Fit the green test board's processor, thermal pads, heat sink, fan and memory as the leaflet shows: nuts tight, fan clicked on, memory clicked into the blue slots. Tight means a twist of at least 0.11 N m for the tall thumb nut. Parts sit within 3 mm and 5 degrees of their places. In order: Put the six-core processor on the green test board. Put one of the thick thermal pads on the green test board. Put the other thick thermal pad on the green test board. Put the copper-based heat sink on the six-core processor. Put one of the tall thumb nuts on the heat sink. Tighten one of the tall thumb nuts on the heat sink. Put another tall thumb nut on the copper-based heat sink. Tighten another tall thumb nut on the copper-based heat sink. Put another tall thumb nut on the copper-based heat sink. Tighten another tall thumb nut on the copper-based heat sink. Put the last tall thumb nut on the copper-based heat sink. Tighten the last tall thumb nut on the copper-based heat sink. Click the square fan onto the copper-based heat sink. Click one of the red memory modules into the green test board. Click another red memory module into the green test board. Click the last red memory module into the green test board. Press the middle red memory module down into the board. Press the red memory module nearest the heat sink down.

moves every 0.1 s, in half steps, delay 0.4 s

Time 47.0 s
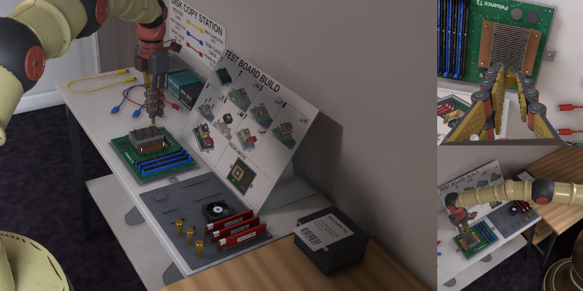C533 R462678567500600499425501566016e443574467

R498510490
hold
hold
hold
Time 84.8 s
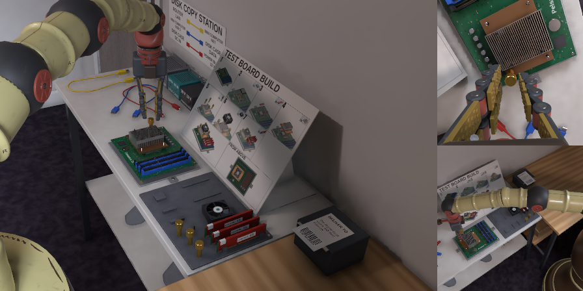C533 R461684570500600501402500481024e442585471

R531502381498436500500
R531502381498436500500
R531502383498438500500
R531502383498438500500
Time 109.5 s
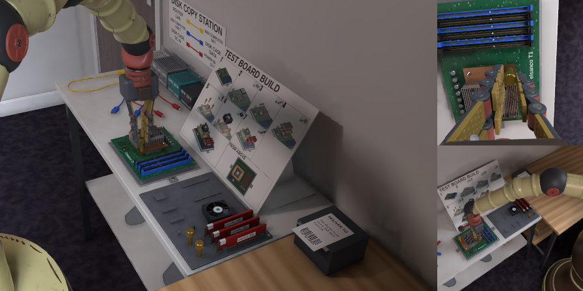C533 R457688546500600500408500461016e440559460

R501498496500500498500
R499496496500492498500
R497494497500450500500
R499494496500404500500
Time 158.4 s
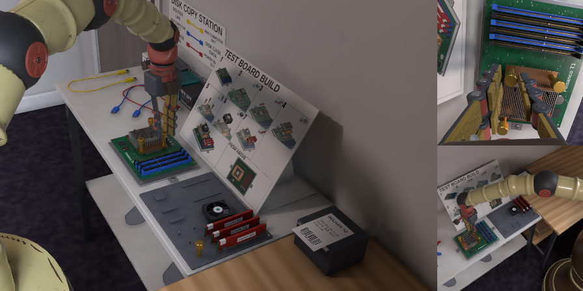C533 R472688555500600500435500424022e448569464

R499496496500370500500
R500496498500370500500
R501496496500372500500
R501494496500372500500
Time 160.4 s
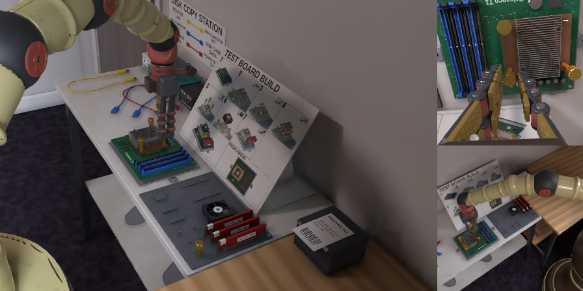C533 R472688555500600501445500583019e448569463

hold
hold
hold
hold
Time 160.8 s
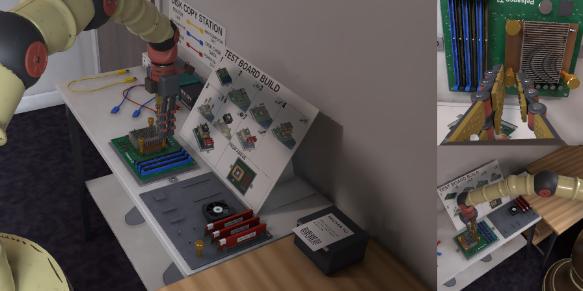C533 R472688555500600500439500580016e448569464

R499496494
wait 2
R499496496500550500500
R499496496500600500500
R499496496500628500500
R499496496500628500500
R499496496500630500500
R499496496500630500500
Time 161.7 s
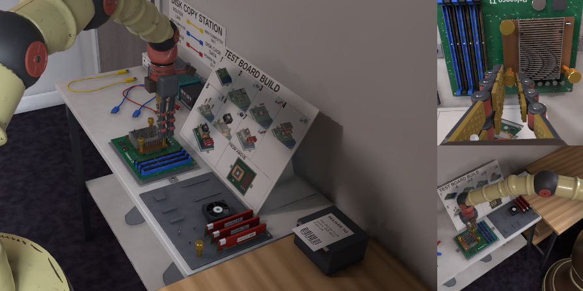C533 R472688555500600500457500590016e448569463

R499496496500630500500
R499496496500628500500
R500494498500630500500
R500494498500630500500
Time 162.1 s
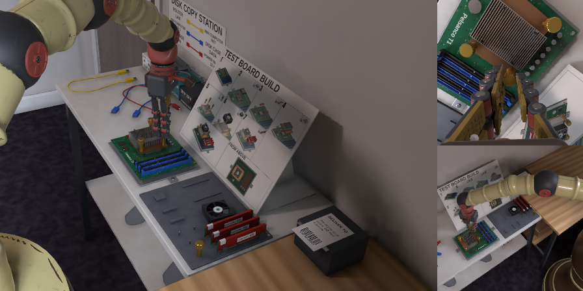C533 R472688555500600500544500590016e448569463

R500494498500630500500
R500494498500630500500
R500494498502630500500
R500494498502630500500
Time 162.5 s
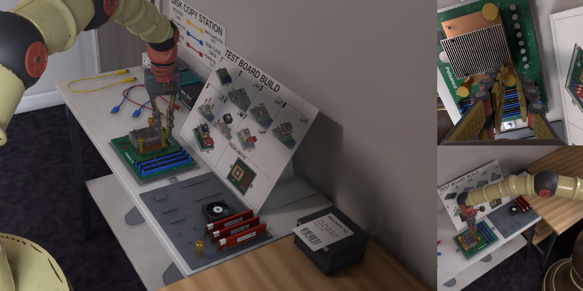C533 R472688554500600500598500522016e448569464

R500494498502630500500
R500494498500630500500
R500494498500630500500
R500494498500628500500
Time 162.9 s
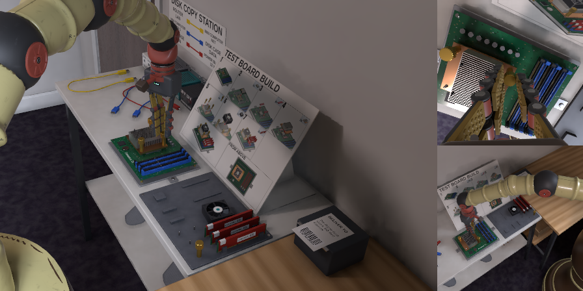C533 R472688554500600500578500438016e448569464

R500494498502628500500
R501494498500630500500
R501494498500630500500
R501494498500630500500
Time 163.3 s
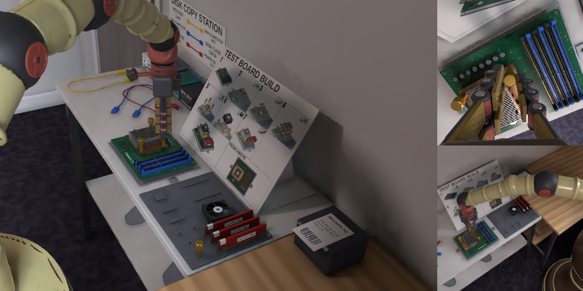C533 R472688554500600500500500400016e448569464

R501494498500630498500
R501494496500622498510
R501494496500580500507
R501494496502534500500
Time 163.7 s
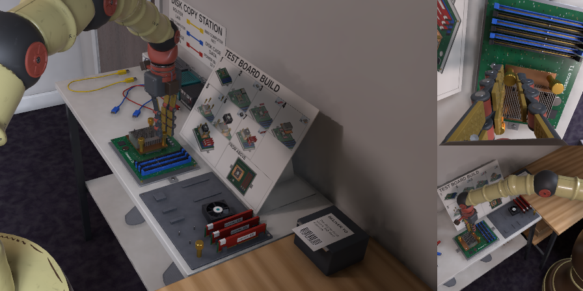C533 R472688555500600500422500437016e448569464

hold
R499494496
hold
hold
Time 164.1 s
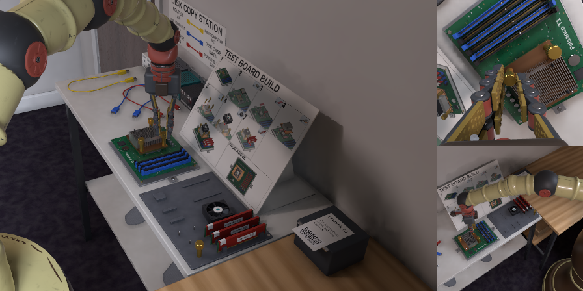C533 R472688555500600500400500501016e448569463

hold
hold
R499496496500450500500
R499496496500400500500
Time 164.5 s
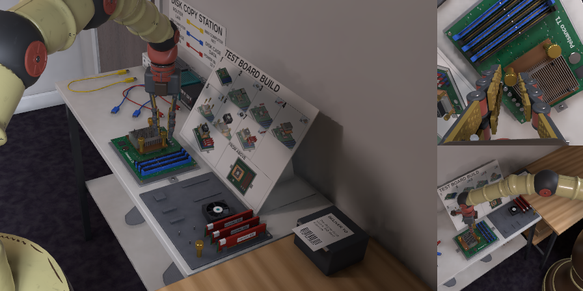C533 R472688555500600501400500502023e448568463

R499496496500374500500
R499496496500372500500
R499496496500370500500
R501496496500370500500
R501496496500372500500
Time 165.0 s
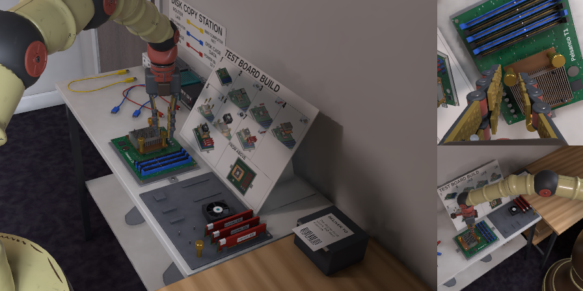C533 R472688555500600501405500470023e448569463

R500496498500372500500
R500496498502372500500
R499496496502370500500
R499494496500370500500
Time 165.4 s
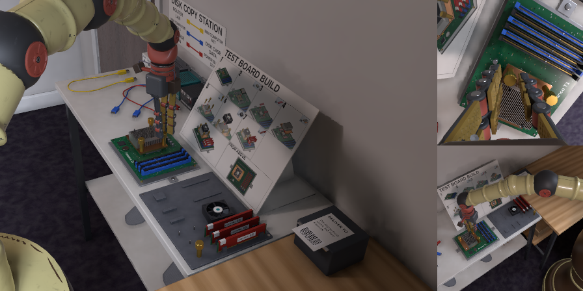C533 R472688555500600500463500407023e448569463

R499494496500372500500
R500496498500372500500
R499498496500372500500
R499496496500370500500
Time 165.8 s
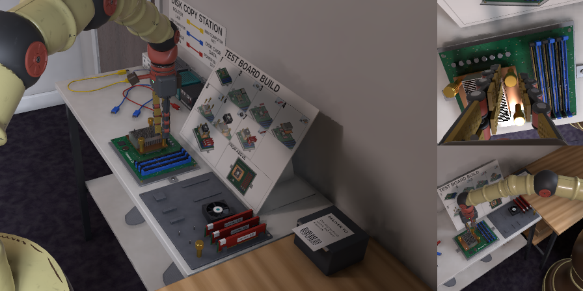C533 R472688555500600501549501413023e448569463

R499494496500370500500
R499494496502372500500
R499496496502372500500
R499496496500372500500
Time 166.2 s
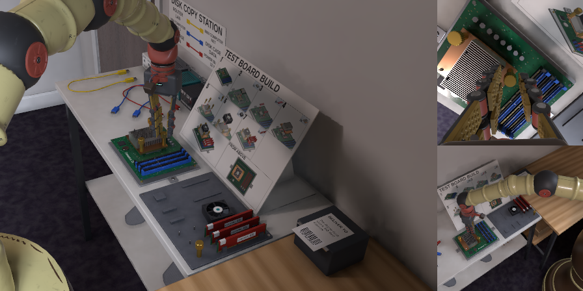C533 R472688555500600500599500483023e448569464

R500496498500370500500
R500496498500370500500
R499496496502372500500
R499494496502372500500
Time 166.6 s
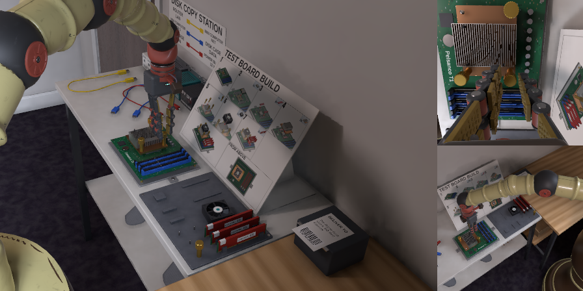C533 R472688555500600500575500566023e448569463

R499494496502372500477
R501496496500370500500
R499496496500378500500
R500496498500420500500
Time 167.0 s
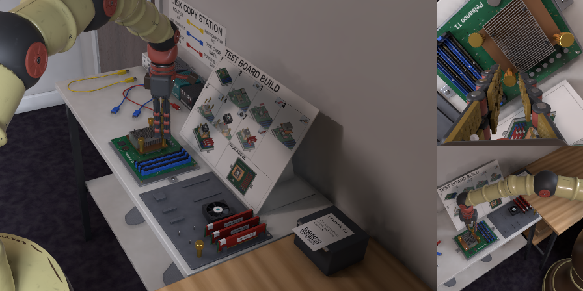C533 R472688555500600500496500600023e448569464

hold
hold
hold
hold
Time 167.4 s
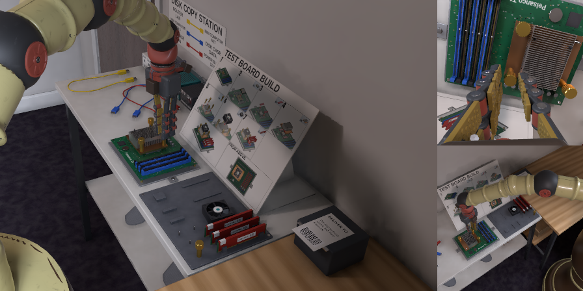C533 R472688555500600500420500560023e448569464

hold
R499496496500544500500
R499494496500590500500
R499494496500618500500
